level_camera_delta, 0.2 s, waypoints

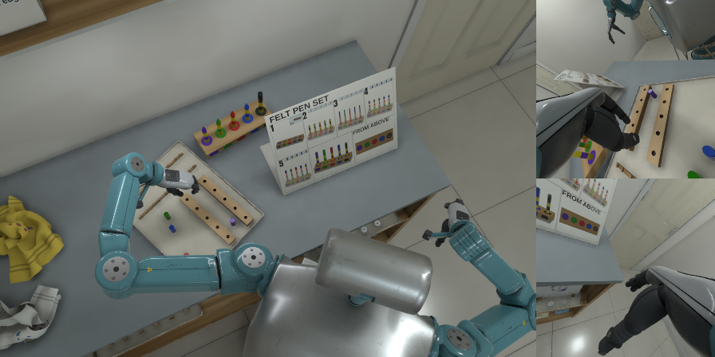R 501 1247 369, -1 100 0, 39 0 92, 96, tips 15 -12 123, 21 106 124, 4 106 125. L -235 1261 470, 5 100 2, -99 5 -15, 12, tips 15 -28 125, 15 -66 125, 7 -43 74. Base. Camera 1384, 0 93 38, 100 0 0

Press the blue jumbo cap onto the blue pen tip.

L472520457499505500499t500500500i500500500m500500500
